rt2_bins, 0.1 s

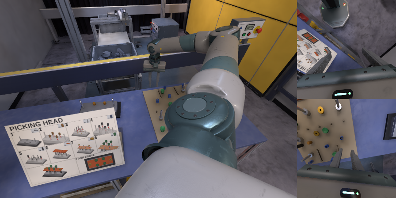R 397 -734 136, 0 0 -100, 93 36 0, 35. L 498 154 367, 0 0 -100, 0 100 0, 128. Base. Head -62 45. Camera 92 -75 718, 33 -63 -70, -89 -46 0

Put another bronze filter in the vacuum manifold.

0 112 119 129 128 127 120 186 128 128 128 128 128 128 0 128 128 128 128 128
